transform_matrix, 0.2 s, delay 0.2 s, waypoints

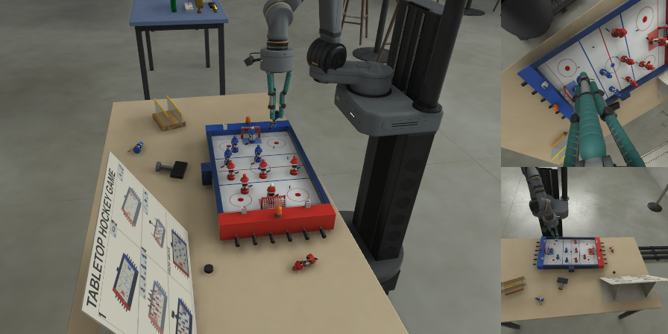R 415 93 159, 2 17 -98, -21 96 16, 19. Base. Camera 728 1236 739, -17 -82 -55, -98 19 1
matrix: -0.978 -0.210 0.020 0.415 -0.203 0.964 0.172 0.093 -0.055 0.164 -0.985 0.159; gripper: 0.019
base: 0.000 0.000 0.000

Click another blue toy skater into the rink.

matrix: -0.995 -0.082 -0.051 0.402 -0.091 0.976 0.200 0.132 0.033 0.203 -0.979 0.146; gripper: 0.013
base: 0.000 0.001 0.000
